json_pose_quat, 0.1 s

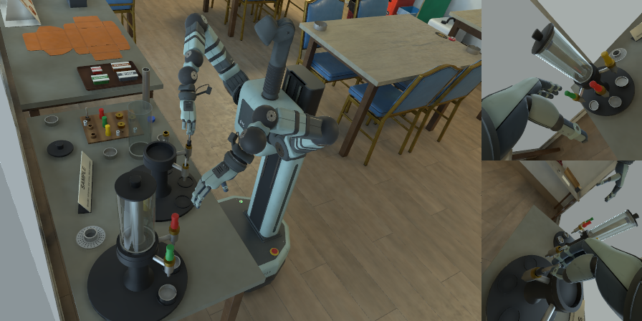R 380 -8 1022, 1 4 -100, 34 94 4, 0, tips 13 32 104, 20 46 106, 5 43 106, -8 35 51. L 502 400 1139, 0 -1 -100, -100 -6 0, 81, tips 13 10 103, 18 -89 104, 3 -89 105, -11 -90 102. Base. Camera 892 1029 1939, -45 -60 -66, -87 47 16
{"right": {"position": [0.380, -0.008, 1.022], "rotation": [0.003, 0.171, 0.985, 0.020], "gripper": 0.000, "thumb": [0.013, 0.032, 0.104], "index": [0.020, 0.046, 0.106], "middle": [0.005, 0.043, 0.106], "ring": [-0.008, 0.035, 0.051]}, "left": {"position": [0.502, 0.400, 1.139], "rotation": [0.003, 0.726, -0.687, 0.001], "gripper": 0.081, "thumb": [0.013, 0.010, 0.103], "index": [0.018, -0.089, 0.104], "middle": [0.003, -0.089, 0.105], "ring": [-0.011, -0.090, 0.102]}, "base": [0.000, 0.000, 0.000]}

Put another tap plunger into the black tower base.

{"right": {"position": [0.380, -0.009, 1.018], "thumb": [0.013, 0.037, 0.103], "index": [0.019, 0.042, 0.104], "middle": [0.005, 0.042, 0.106]}, "left": {"position": [0.502, 0.400, 1.140], "rotation": [0.002, 0.726, -0.687, 0.002]}}
